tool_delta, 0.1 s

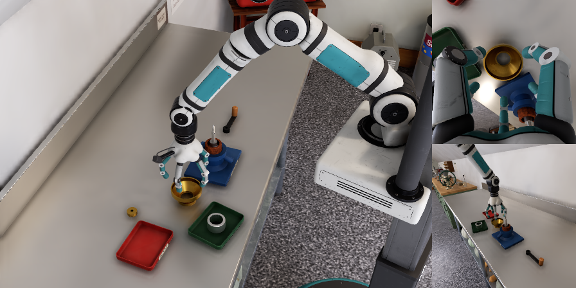R -88 1228 1257, 0 100 0, 30 0 95, 108, tips 0 -62 146, 59 -19 146, 36 50 146, -37 50 146, -59 -19 147. Base. Camera 1335, 0 66 75, 100 0 0

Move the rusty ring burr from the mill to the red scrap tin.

R497515451500500500501t500500500i501499500m500500500r500500500l500500500 B500500500
